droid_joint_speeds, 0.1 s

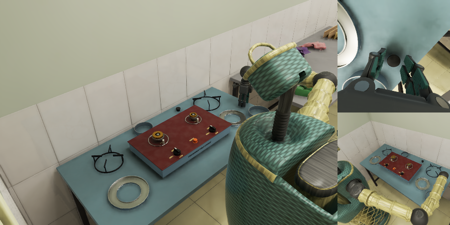R joints 96 75 73 85 -88 -79 -11, 714 -667 34, 0 0 -100, 37 -93 0, 48. Torso joints 602. Base. Camera -328 695 1080, 68 -47 -56, -60 -80 -6

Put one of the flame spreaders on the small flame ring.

[0.01, 0.00, 0.00, -0.01, 0.00, -0.01, -0.01, 0.75, 0.000, 0.000, 0.000, 0.00]
